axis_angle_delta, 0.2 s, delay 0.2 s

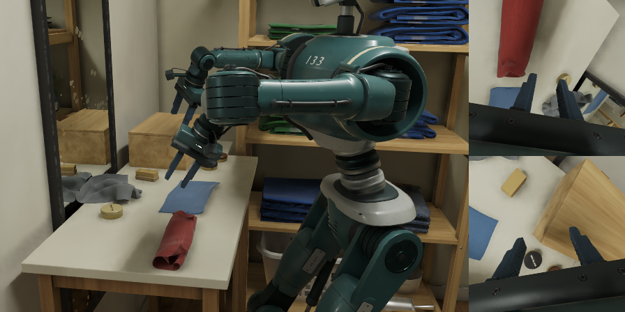R 348 -487 190, 32 -25 -91, 34 -87 36, 66. L 410 -34 146, 48 -18 -86, 85 -14 50, 31. Base. Camera 527 1046 542, -22 -93 -30, -97 22 2

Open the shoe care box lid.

right position: -4.4 -5.8 0.2; rotation: 0.18 0.08 -0.98 16.0; gripper: 7.7
left position: 0.8 0.9 0.6; rotation: 0.48 0.82 -0.31 4.5; gripper: 3.5
base: 0.0 0.0 0.0
